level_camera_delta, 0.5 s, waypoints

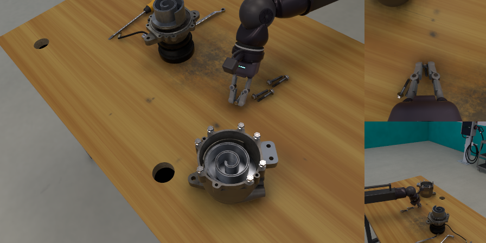R 50 604 487, -25 86 -45, -88 0 48, 11. Camera 628, -11 81 58, 99 13 0

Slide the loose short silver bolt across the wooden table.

R489509535511500494494
